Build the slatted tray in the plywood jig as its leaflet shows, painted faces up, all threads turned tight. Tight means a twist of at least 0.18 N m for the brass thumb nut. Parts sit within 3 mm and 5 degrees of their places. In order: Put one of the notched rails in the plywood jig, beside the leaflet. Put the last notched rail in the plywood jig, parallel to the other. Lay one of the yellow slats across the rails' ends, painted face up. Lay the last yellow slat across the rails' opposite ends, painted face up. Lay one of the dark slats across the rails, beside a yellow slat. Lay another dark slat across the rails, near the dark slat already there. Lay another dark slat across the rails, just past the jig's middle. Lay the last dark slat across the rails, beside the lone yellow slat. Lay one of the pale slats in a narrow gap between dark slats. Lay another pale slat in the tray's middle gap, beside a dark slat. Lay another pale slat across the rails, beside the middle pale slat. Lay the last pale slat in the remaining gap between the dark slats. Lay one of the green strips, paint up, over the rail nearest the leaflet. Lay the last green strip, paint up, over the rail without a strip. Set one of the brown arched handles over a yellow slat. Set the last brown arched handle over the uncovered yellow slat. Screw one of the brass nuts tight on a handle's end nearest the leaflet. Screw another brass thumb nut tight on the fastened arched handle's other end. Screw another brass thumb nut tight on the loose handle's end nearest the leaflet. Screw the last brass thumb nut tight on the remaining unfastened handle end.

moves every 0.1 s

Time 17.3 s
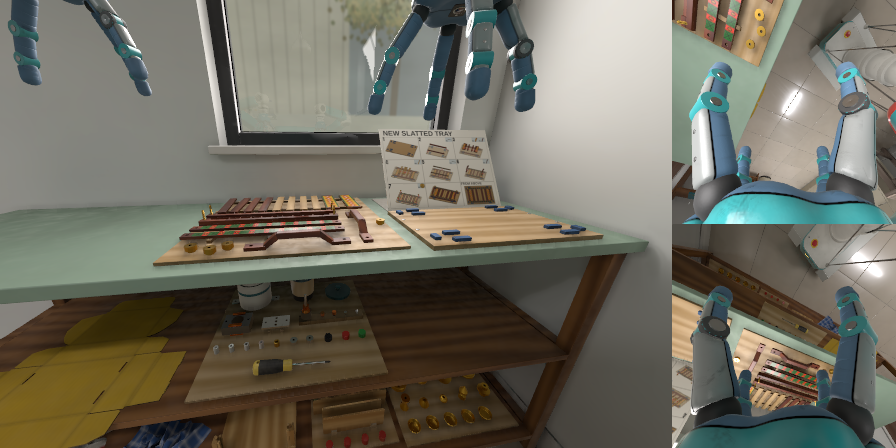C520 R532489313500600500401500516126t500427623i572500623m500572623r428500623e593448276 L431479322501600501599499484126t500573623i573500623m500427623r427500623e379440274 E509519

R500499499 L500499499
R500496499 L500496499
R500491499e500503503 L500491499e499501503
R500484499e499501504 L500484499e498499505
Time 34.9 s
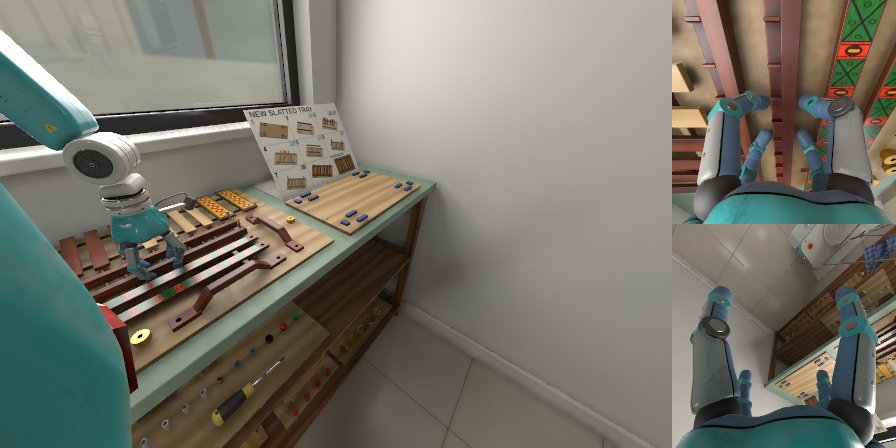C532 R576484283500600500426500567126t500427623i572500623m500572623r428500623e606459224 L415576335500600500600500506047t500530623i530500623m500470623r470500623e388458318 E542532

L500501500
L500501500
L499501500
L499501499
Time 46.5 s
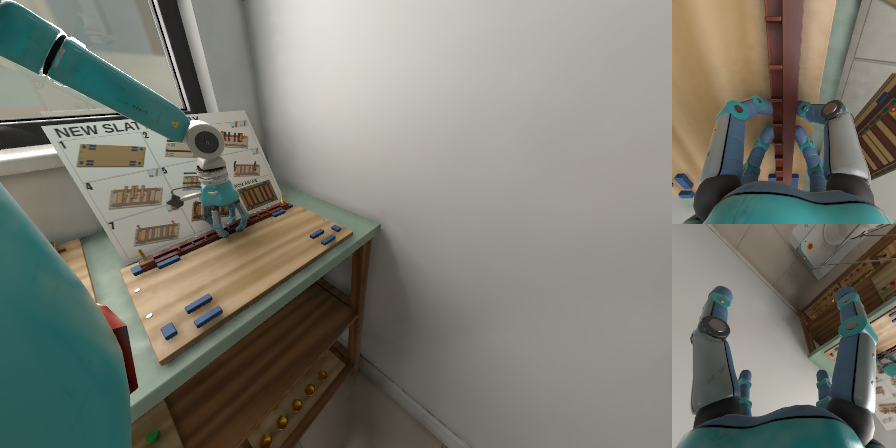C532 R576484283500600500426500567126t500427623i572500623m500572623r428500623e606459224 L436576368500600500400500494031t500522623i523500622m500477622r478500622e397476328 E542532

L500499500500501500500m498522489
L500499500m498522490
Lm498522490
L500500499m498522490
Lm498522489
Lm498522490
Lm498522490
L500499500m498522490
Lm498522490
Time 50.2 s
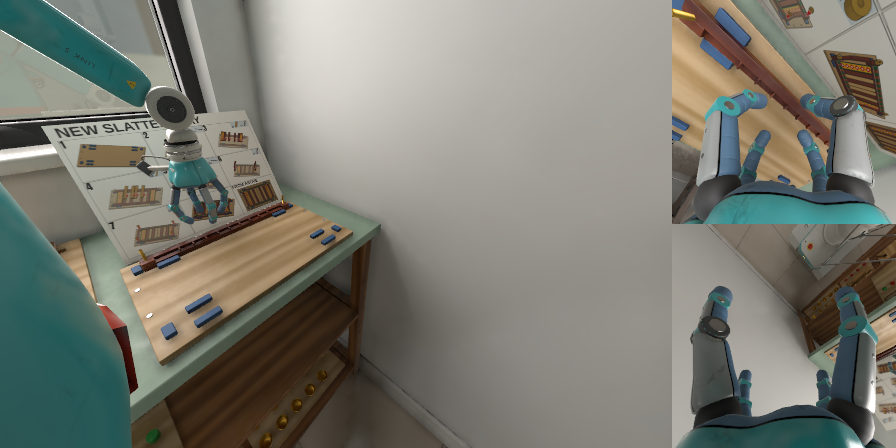C532 R576484283500600500426500567126t500427623i572500623m500572623r428500623e606458224 L429561359500600500432500573051t500532623i533500623m500468623r468500623e391460322 E542532

L484495482500552500500
L485496482499552500500
L485498482499552500500
L484498482500552499500
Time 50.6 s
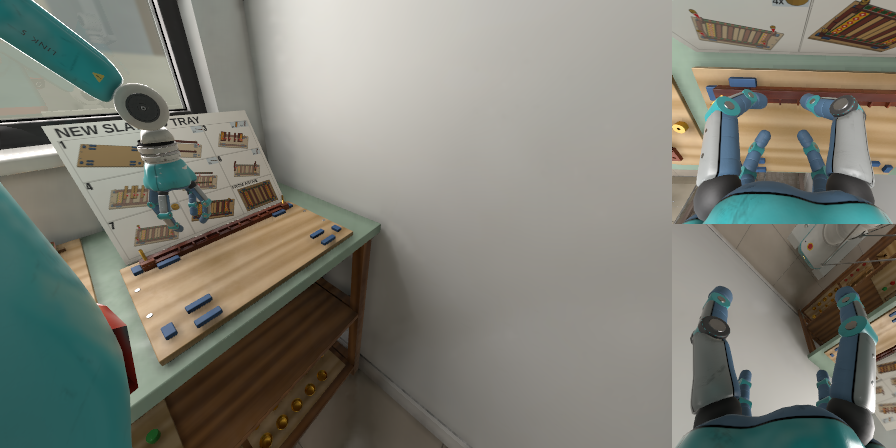C532 R576484283500600500426500567126t500427623i572500623m500572623r428500623e606458224 L422560352500600500502500600051t500532623i533500623m500468623r468500623e389453318 E542532

L484498482500552499500
L485498482499552500500
L485499482499552500500
L484499483500551499500
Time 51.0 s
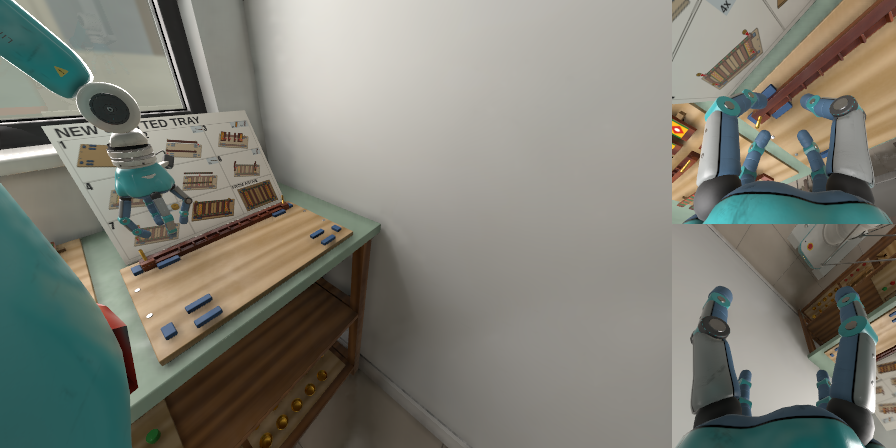C532 R576484283500600500426500567126t500427623i572500623m500572623r428500623e606459224 L416560345500600500570500571051t500532623i533500623m500468623r468500623e388447315 E542532

L485499483500550499500
L487498485500545500500
L489498487499537500500
L492499491499527500500
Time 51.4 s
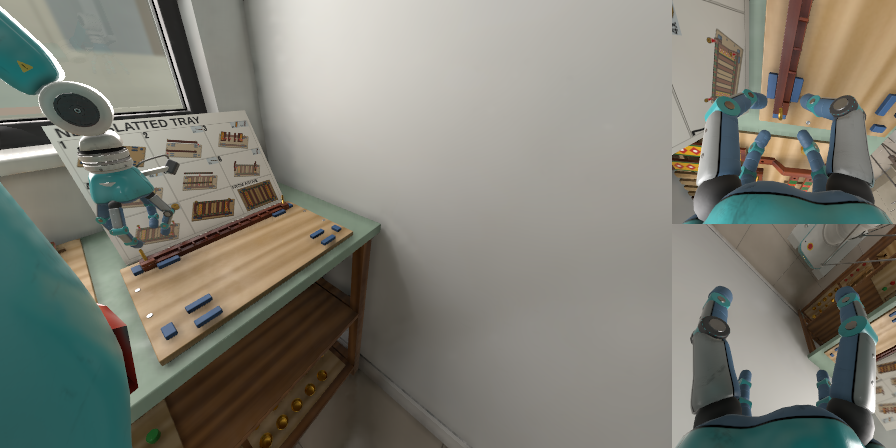C532 R576484283500600500426500567126t500427623i572500623m500572623r428500623e606459224 L411560339500600500597500523051t500532623i533500623m500468623r468500623e388443312 E542532

L494499494500518500500
L497499496500509500500
L499499498500503500500
hold
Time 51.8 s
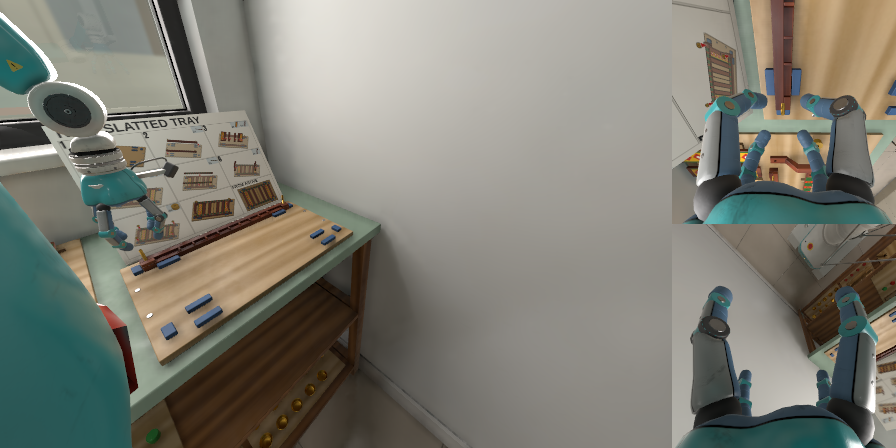C532 R576484283500600500426500567126t500427623i572500623m500572623r428500623e606459224 L409560338499600500600501506051t500532623i533500623m500468623r468500623e389442312 E542532

hold
B499500500
B493500500
B483500500
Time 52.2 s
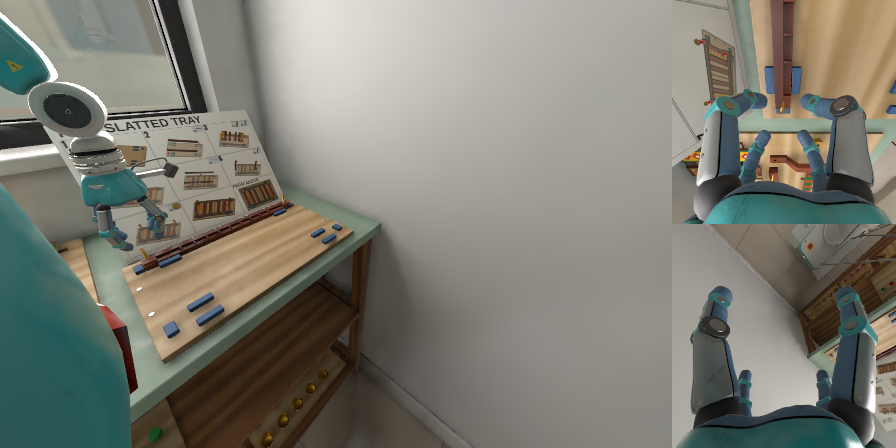C532 R576484283500600500426500567126t500427623i572500623m500572623r428500623e606458224 L409560337499600500600501506051t500532623i533500623m500468623r468500623e389442312 E542532

B471500500
B460500500
B451500500
B444500500
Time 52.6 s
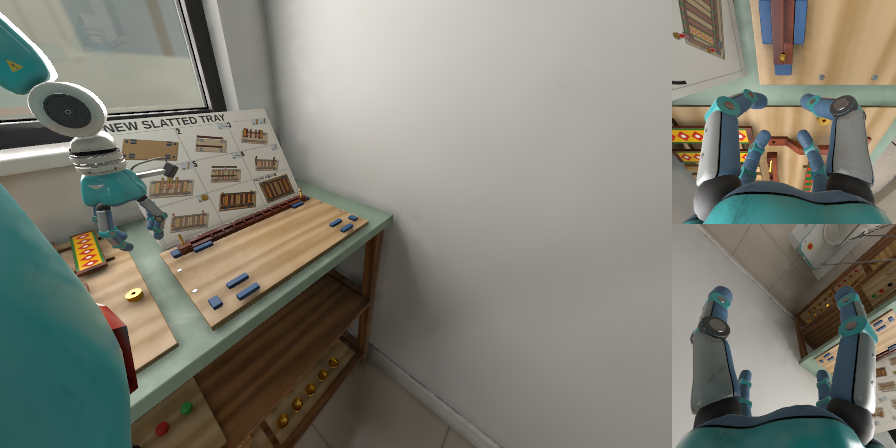C532 R576484283500600500426500567126t500427623i572500623m500572623r428500623e606458224 L409560338499600500600501506051t500532623i533500623m500468623r468500623e388442312 E542532

B438500499
B434500499
B433500499
B435500499
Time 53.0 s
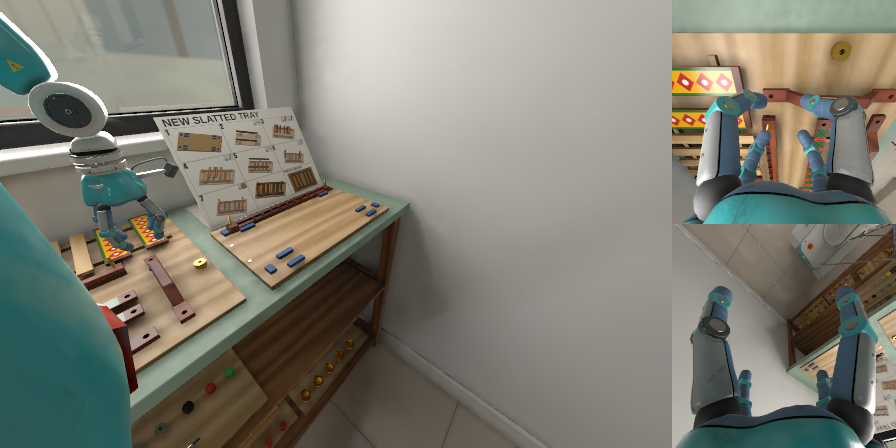C532 R576484283501600500426500567126t500427623i572500623m500572623r428500623e608459227 L410560338500600500600500506051t500532623i533500623m500468623r468500623e391442315 E542532

B439500499
B445500499
B453500499
B463500499
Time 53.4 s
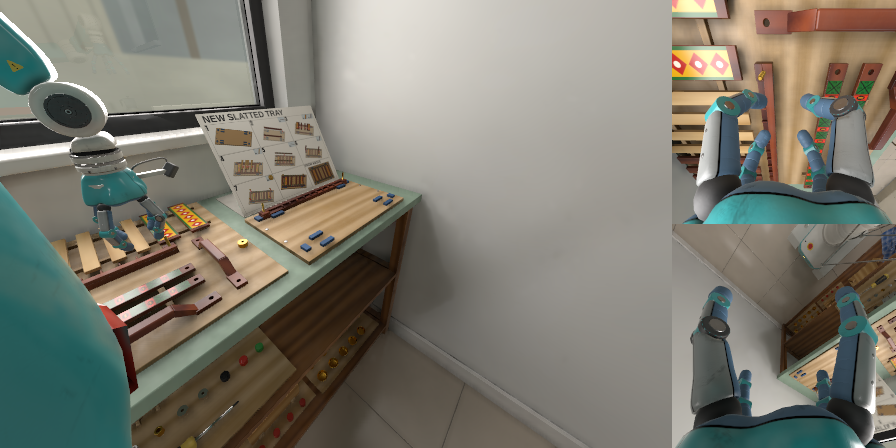C532 R576484283501600500426500567126t500427623i572500623m500572623r428500623e608459226 L410560338500600500600500506051t500532623i533500623m500468623r468500623e390442314 E542532

B474500499
B486500499
hold
hold
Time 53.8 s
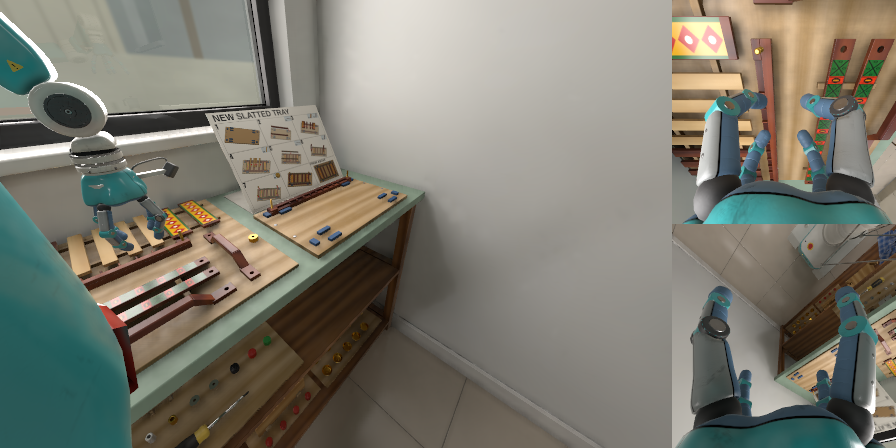C532 R576484283500600500426500567126t500427623i572500623m500572623r428500623e606458224 L410560338500600500600500506051t500532623i533500623m500468623r468500623e389442312 E542532

hold
hold
hold
hold
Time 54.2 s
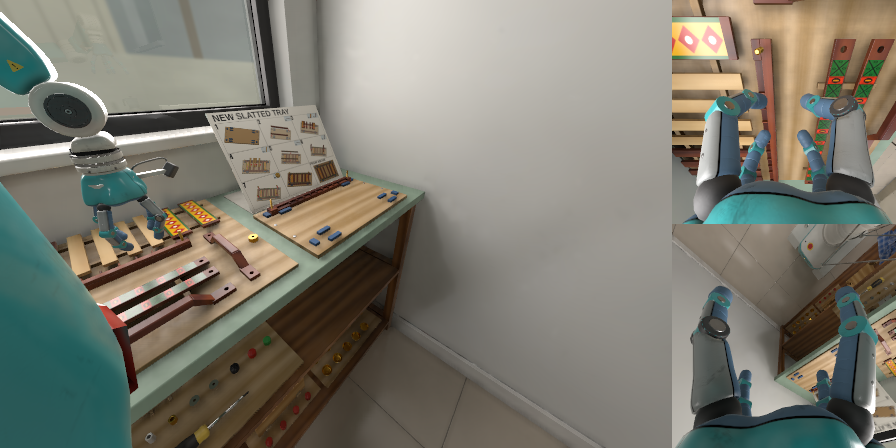C532 R576484283500600500426500567126t500427623i572500623m500572623r428500623e606459224 L410560338500600500600500506051t500532623i533500623m500468623r468500623e389442312 E542532

L499499501m500501500r502500500 B500500500
L496499504t500499500i498500500m500502500r503500499
L491500507t500493499i490500498m500510498r511500497
L488508510t500499500i499500500m500502500r502500500
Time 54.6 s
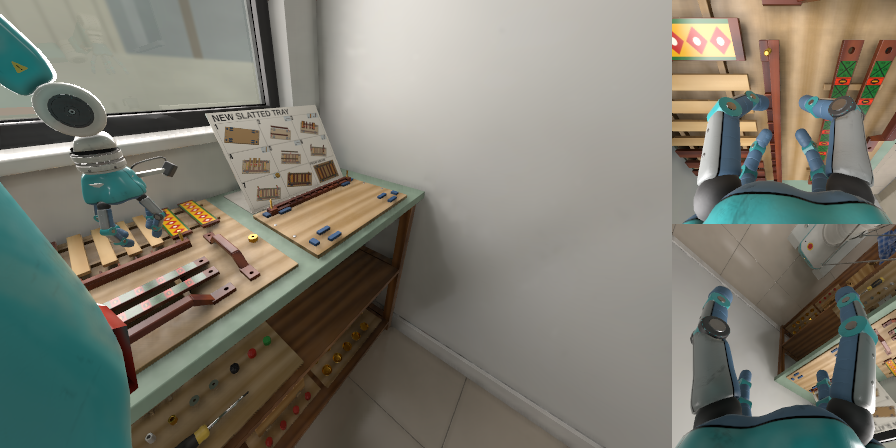C532 R576484283500600500426500567126t500427623i572500623m500572623r428500623e606459224 L407560340500600500600500506043t500529622i528500622m500473622r474500622e389443312 E542532

L488516511t500493498i490500497m500511497r511500497
L492518506t500501501i502500501m500499501r498500501
L497514502t500495499i494500499m500507498r506500498
L499507500t500502502i504500502m500495502r494500502
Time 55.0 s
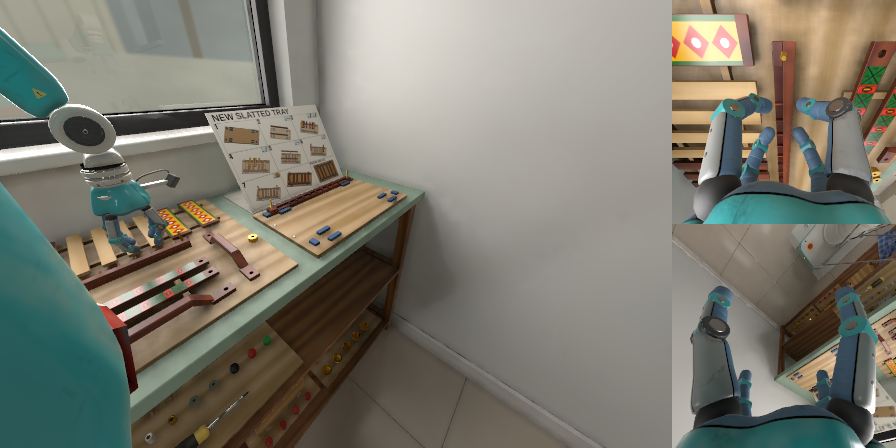C532 R576484283500600500426500567126t500427623i572500623m500572623r428500623e606459224 L405567343500600500600500506036t500526622i525500622m500477622r477500621e388449315 E542532

Lt500502501i503500501
hold
Lt500501500m500497500
hold
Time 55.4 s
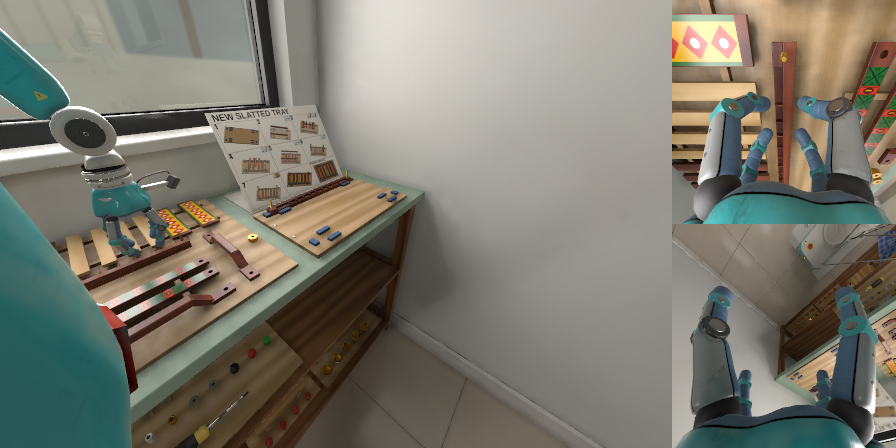C532 R576484283500600500426500567126t500427623i572500623m500572623r428500623e606459224 L405568343500600500600500506044t500529623i528500623m500472623r472500623e387450315 E542532

hold
L498499498
L496499495500500499500
L492500491
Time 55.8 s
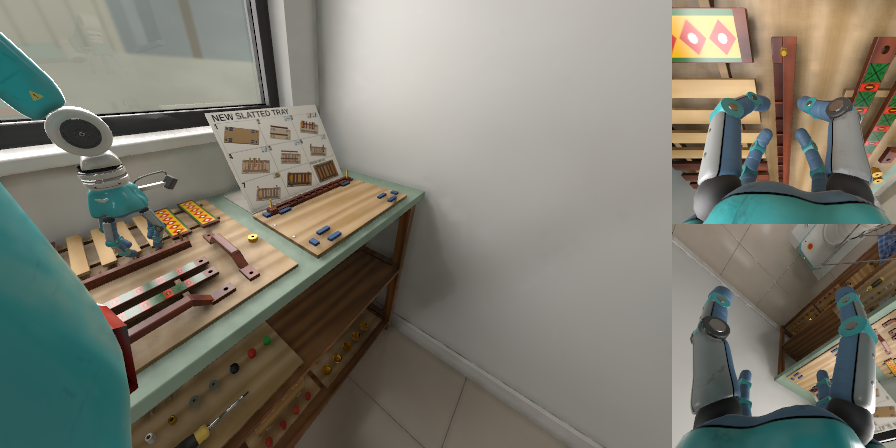C532 R576484283500600500426500567126t500427623i572500623m500572623r428500623e606459224 L404568341500600500600500506044t500529623i529500623m500471623r471500623e387449315 E542532

L489501486
L485502482
L481502478
L477502474
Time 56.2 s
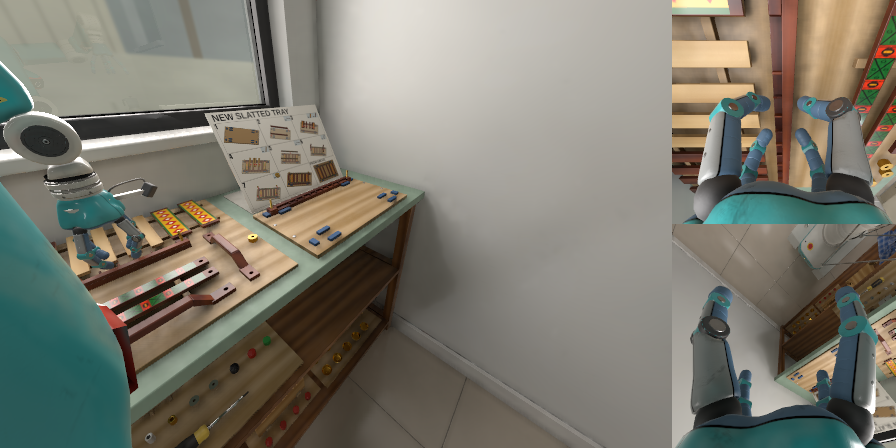C532 R576484283500600500426500567126t500427623i572500623m500572623r428500623e606458224 L398569335500600500600500506044t500529623i529500623m500471623r471500623e387447313 E542532

L475503472
L477505473
L480507477
L488511486
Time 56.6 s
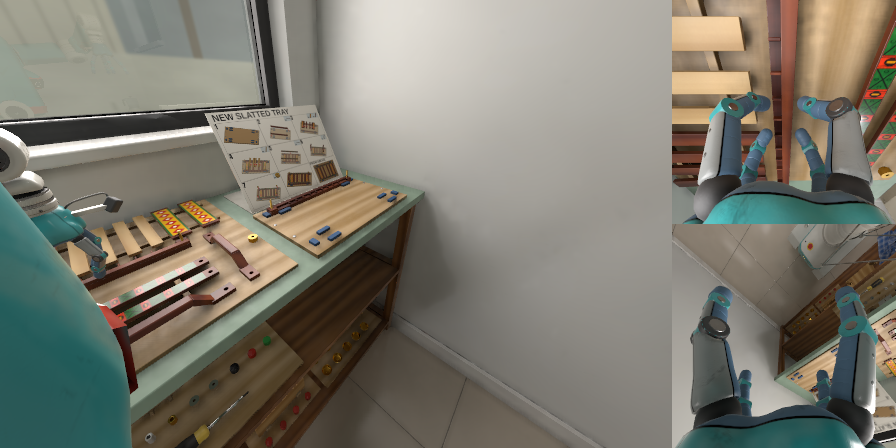C532 R576484283500600500426500567126t500427623i572500623m500572623r428500623e606459224 L388572324500600500600500506044t500529623i529500623m500471623r471500623e387447313 E542532

L495514494
L498512498
L499507499
hold
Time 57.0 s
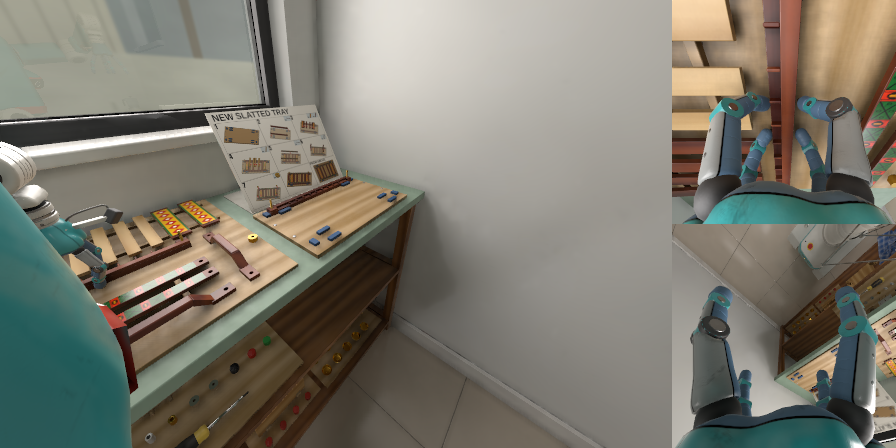C532 R576484283500600500426500567126t500427623i572500623m500572623r428500623e606459224 L387577322500600500600500506044t500529623i529500623m500471623r471500623e386451314 E542532

L499500500
hold
hold
hold
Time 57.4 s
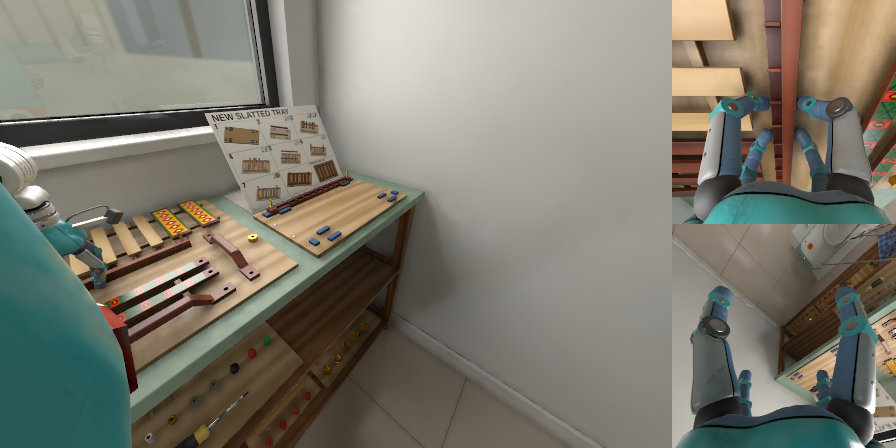C532 R576484283500600500426500567126t500427623i572500623m500572623r428500623e606459224 L387577323500600500600500506044t500529623i529500623m500471623r471500623e386452314 E542532

hold
Lt500495500i496500500m500505500r505500500
L500500499
Lt500495500i496500500r506500500
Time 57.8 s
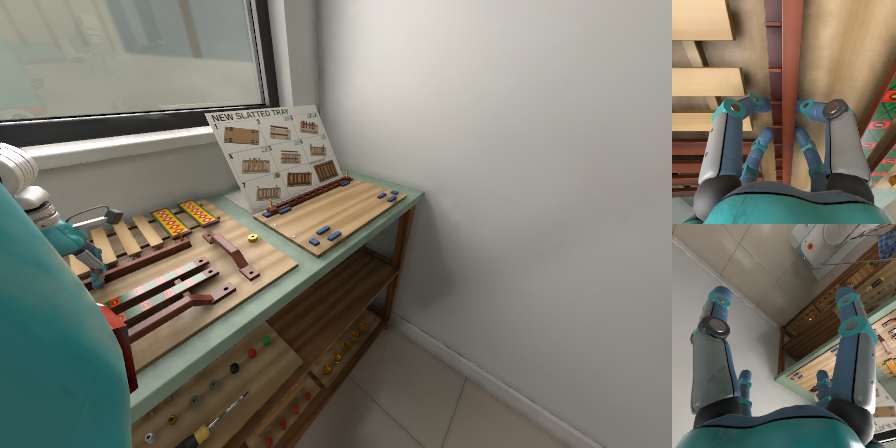C532 R576484283500600500426500567126t500427623i572500623m500572623r428500623e606459224 L387577322500600500600500506037t500525623i526500623m500474623r475500623e386452314 E542532

Lt500495500i495500500m500502500r506500500
Lt500499500i501500500m500499500r503500500
Lt500494497i491500496m500510496r509500496
Lt500487494i481500492m500520492r518500491
Lt500483491i475500487m500526487r524500486
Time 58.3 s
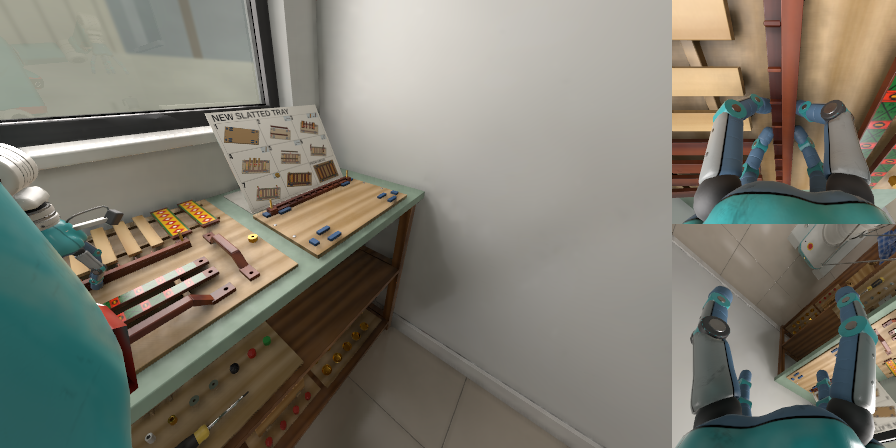C532 R576484283500600500426500567126t500427623i572500623m500572623r428500623e606459224 L387577322500600500600500506033t500522623i524500622m500476623r478500623e386452314 E542532

Lt500484492i477500489m500524488r523500488
L500498500
L500493500
L500487500
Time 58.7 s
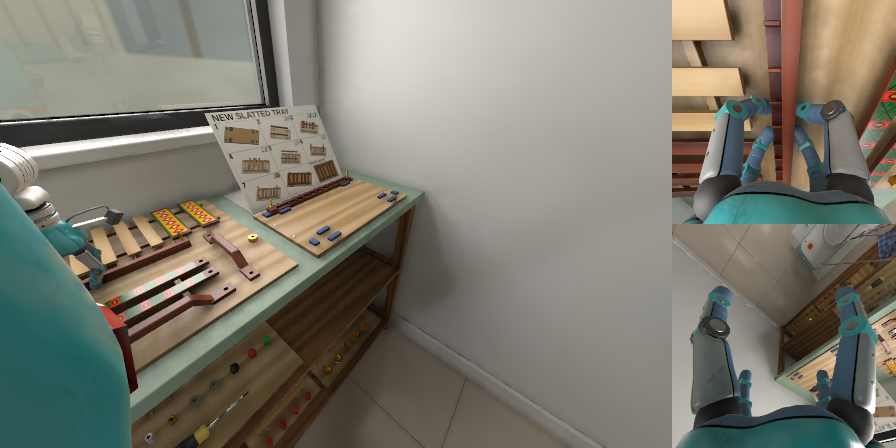C532 R576484283500600500426500567126t500427623i572500623m500572623r428500623e606459224 L387577322500600500600500506031t500521622i524500622m500476622r479500622e386451314 E542532

L502477501
L507467503
L521464509
L536467515
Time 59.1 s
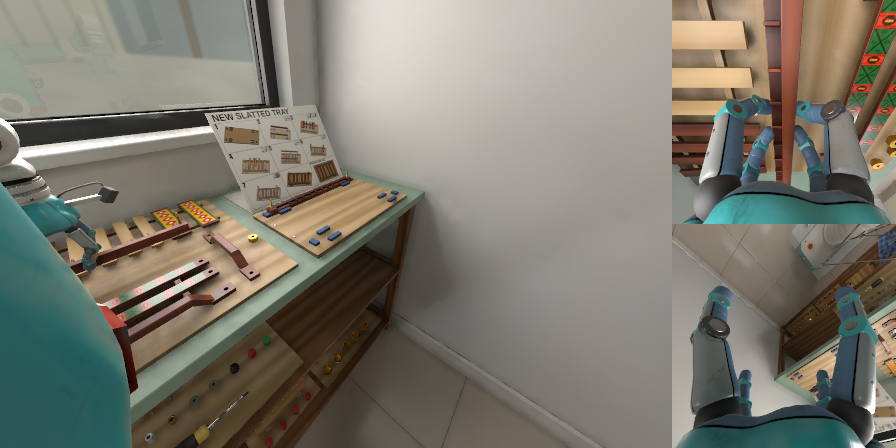C532 R576484283500600500426500567126t500427623i572500623m500572623r428500623e606459224 L389567323500600500600500506031t500521622i524500622m500477622r479500622e389440311 E542532

L549477520
L556488523
L559496525
L560499525501500500500
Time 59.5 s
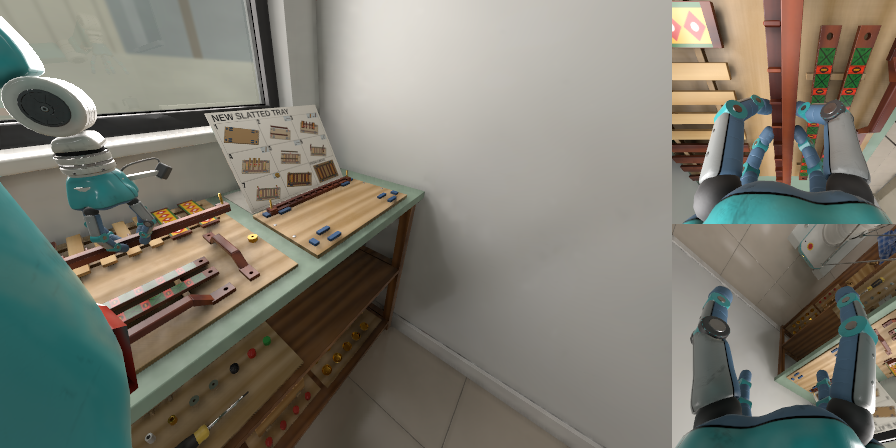C532 R576484283500600500426500567126t500427623i572500623m500572623r428500623e606458224 L414559333500600500600500506031t500521622i524500622m500477622r479500622e390440312 E542532

L560499525
L560499525
L560499525
L559499525
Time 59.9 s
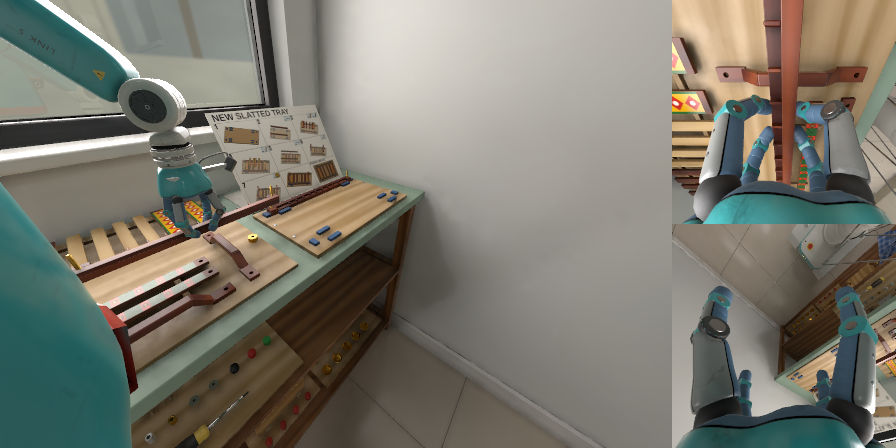C532 R576484283500600500426500567126t500427623i572500623m500572623r428500623e606459224 L440559344500600500600500506031t500521622i524500622m500477622r479500622e390458320 E542532

L557499523e521549525
L554499521e527541524
L546498518
L536498515
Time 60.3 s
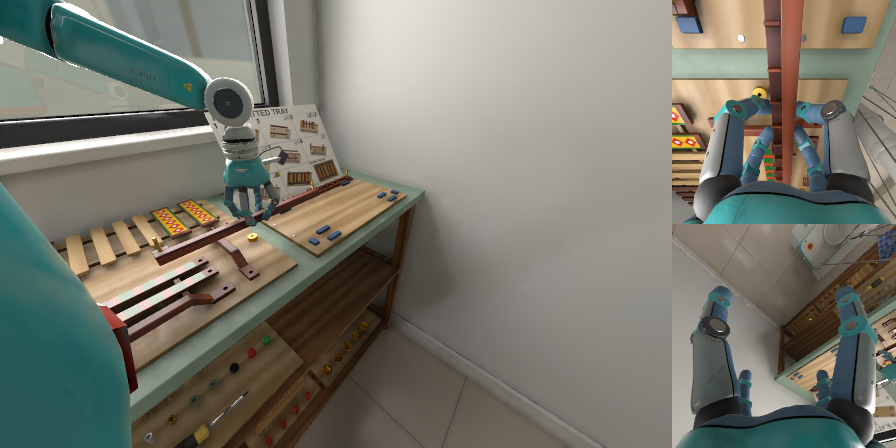C532 R576483283500600500426500567126t500427623i572500623m500572623r428500623e606458224 L463558353500600500600500506031t500521622i524500622m500477622r479500622e400476330 E542532

L524499509
L514499505
L506499502
Li477499489m501523488r522499489
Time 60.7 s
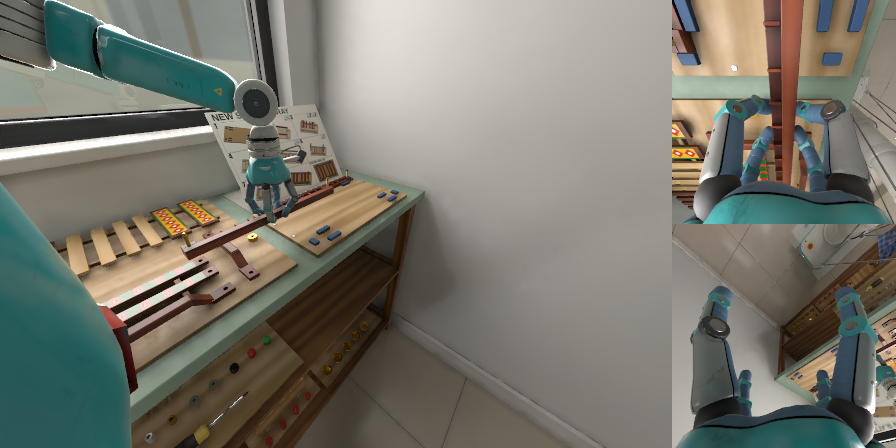C532 R576483283500600500426500567126t500427623i572500623m500572623r428500623e606458224 L470558356500600500600500506031t500521622i524500622m500477622r479500622e405481333 E542532

hold
Li478499489m501523488r522499489
L499498499i478499489m501523489r522499489
Li478499489m501523488r522499489
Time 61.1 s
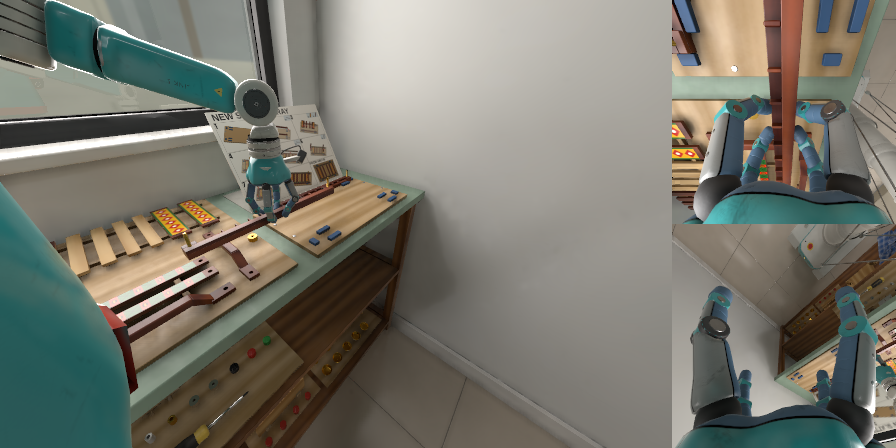C532 R576483283500600500426500567126t500427623i572500623m500572623r428500623e606458224 L470558356500600500600500506031t500521622i523500622m500477622r479500622e405481333 E542532

L499498499i478499489m501523488r522499489
L498498499i478499489m501523488r522499489
Li478499489m501523488r522499489
Li477499489m501523488r522498489
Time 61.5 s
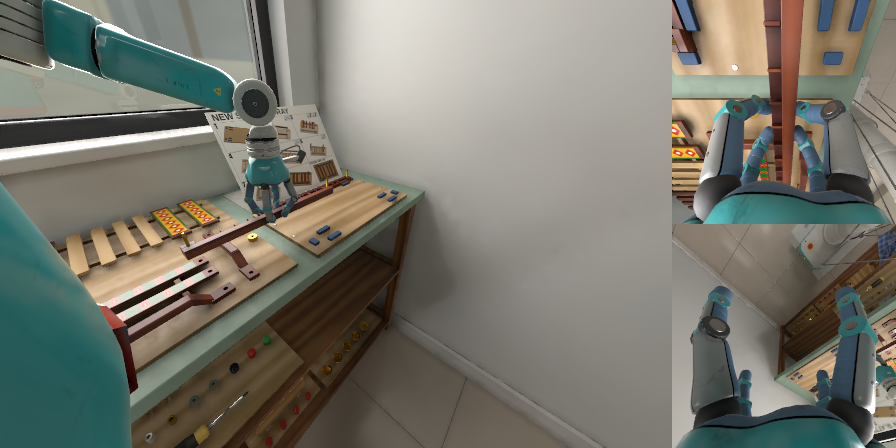C532 R576483283500600500426500567126t500427623i572500623m500572623r428500623e606458224 L470558356500600500600500506031t500521622i523500622m500477622r479500622e405481333 E542532

Li477498489m501523488r522498489
Li477498489m501523488r522498489
Li478498489m501523488r522498489 B503500500
Li478498489m502523488r522498489 B512500500
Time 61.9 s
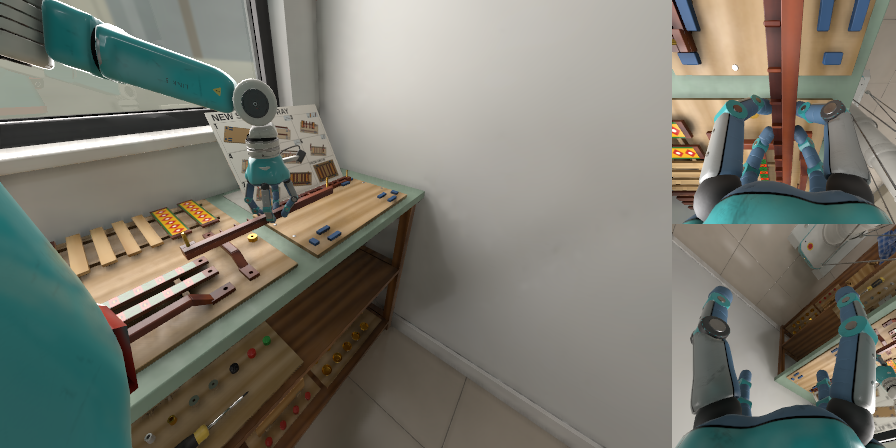C532 R576483283500600500426500567126t500427623i572500623m500572623r428500623e606458224 L470558356500600500600500506031t500521622i523500622m500477622r479500622e405481333 E542532

Li477498489m502523488r522498489 B525500500
L502500502i477498489m502523488r522498489 B538500500
Li477498489m502523488r522498489 B548500500
Li477498489m502523488r522498489 B556500500
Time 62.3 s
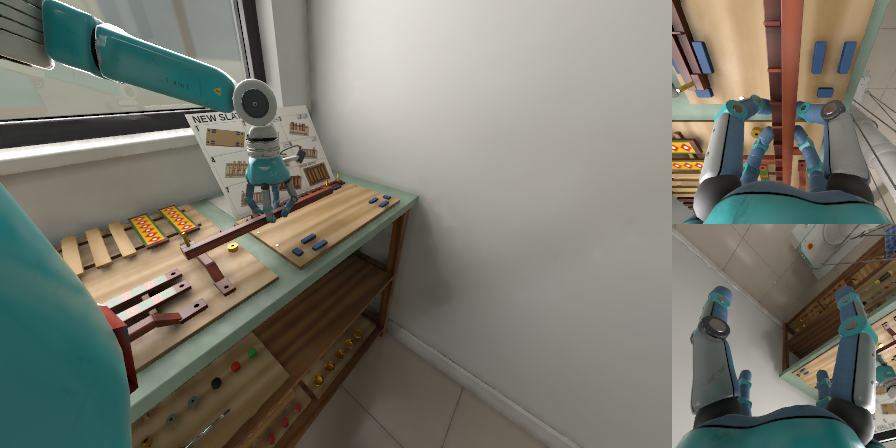C532 R576483283501600500426500567126t500427623i572500623m500572623r428500623e608458226 L470558356500600500600500506031t500521622i523500622m500477622r479500622e407481335 E542532

Li477498489m502523488r522498489 B561500500
Li477498489m502523488r522498489 B563500500
Lt500486493i477498489m502523488r522498489 B561500500
Li477498489m502523488r522498489 B555500500
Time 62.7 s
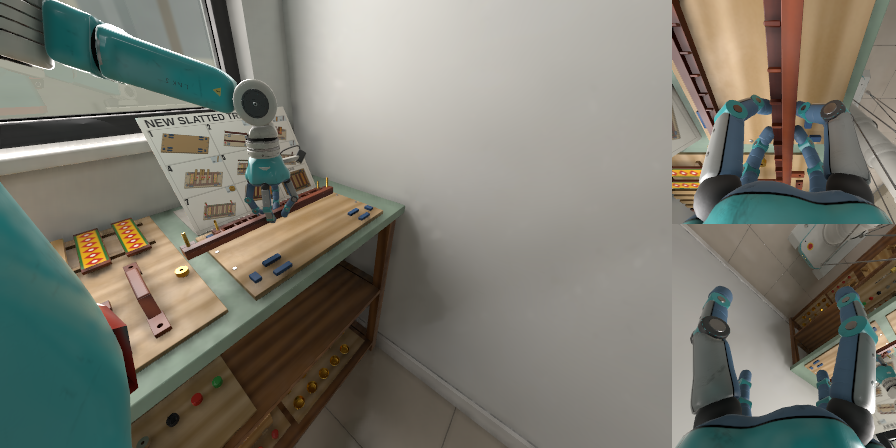C532 R576484283500600500426500567126t500427623i572500623m500572623r428500623e605458223 L470558356500600500600500506031t500521622i523500622m500477622r479500622e405481332 E542532

Li477498489m502523488r522498489 B547500500
Li477498489m502523488r522498489 B537500500
Li477498489m502523488r522498489 B524500500
Li477498489m502523488r522498489
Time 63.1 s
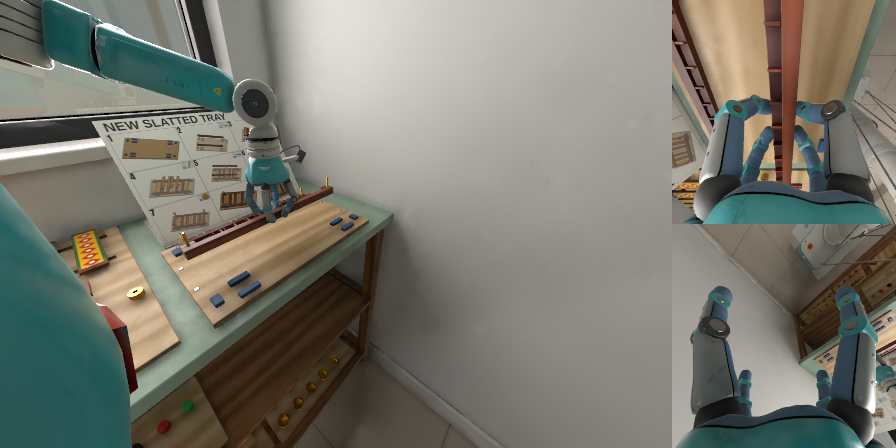C532 R576484283500600500426500567126t500427623i572500623m500572623r428500623e606458224 L470558356500600500600500506031t500521622i523500622m500477622r479500622e405481333 E542532

Li477498489m502523488r522498489
Li477498489m502523488r522498489
Li477498489m502523488r522498489
Li477498489m502523488r522498489
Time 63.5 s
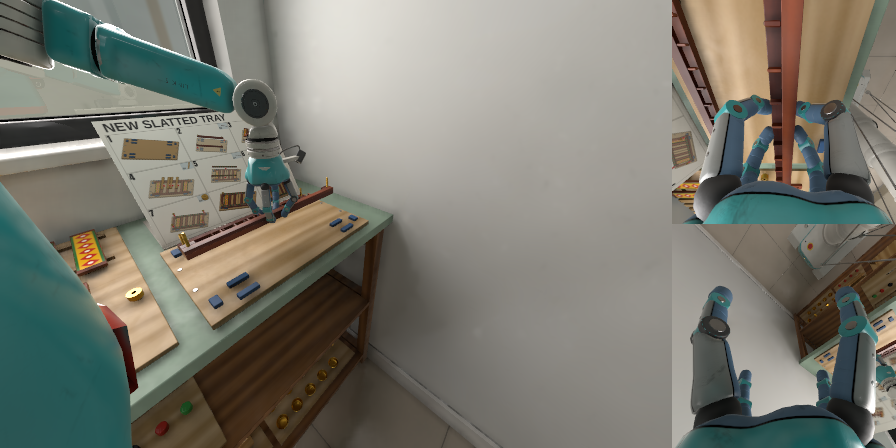C532 R576483283500600500426500567126t500427623i572500623m500572623r428500623e606458224 L470558356500600500600500506031t500521622i523500622m500477622r479500622e405481333 E542532

Li477498489m502523488r522498489
Li477498489m502523488r522498489
Li477498489m502523488r522498489
Li477498489m502523488r522498489
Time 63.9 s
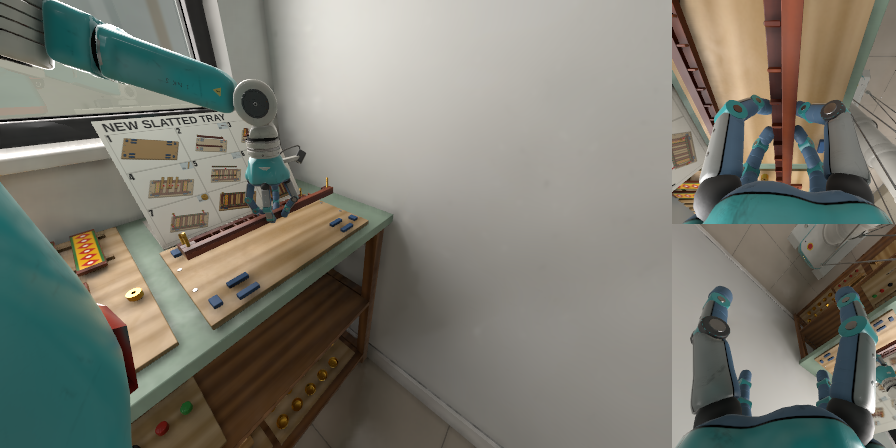C532 R576483283500600500426500567126t500427623i572500623m500572623r428500623e606458224 L470558356500600500600500506031t500521622i523500622m500477622r479500622e405481333 E542532

Li477498489m502523488r522498489
L500498500i477498489m502523488r522498489
L503498501i477497489m502523488r522497489
L509498504i477497489m502523488r522497489
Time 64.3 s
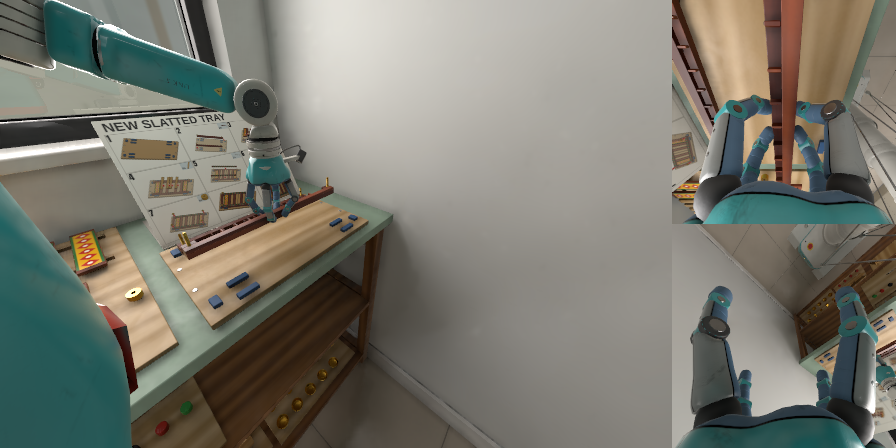C532 R576483283500600500426500567126t500427623i572500623m500572623r428500623e606458224 L470558356500600500600500506031t500521622i523500622m500477622r479500622e406481333 E542532

L518499509i477497489m502523488r522497489
L526500514i477497489m502523488r522497489
L532503518i477497489m502523488r522497489
L534508518i477497489m502524488r522497489
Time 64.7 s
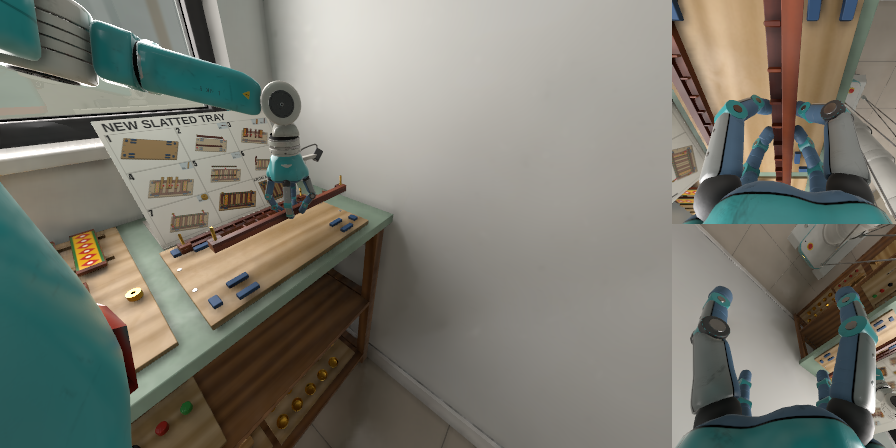C532 R576483283500600500426500567126t500427623i572500623m500572623r428500623e606458224 L481559362500600500600500506031t500521622i523500622m500477622r479500622e415487336 E542532

L526516513i477497489m502524488r522497489
L514521507i477497488m502524488r522497489
L505518503i477497488m502524488r522497489
L500511500i477497488m502524488r522497489
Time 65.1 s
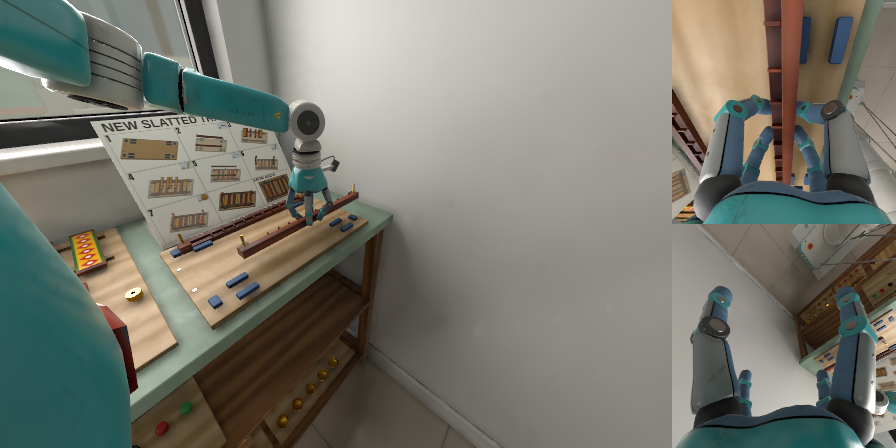C532 R576483283500600500426500567126t500427623i572500623m500572623r428500623e606458224 L488567366500600500600500506031t500521622i523500622m500477622r479500622e424494338 E542532

L499504499i477497488m502524488r522497489
Li477497488m503524488r521497489
Li477497488m503524488r521497489
Li477497488m503524488r521497489
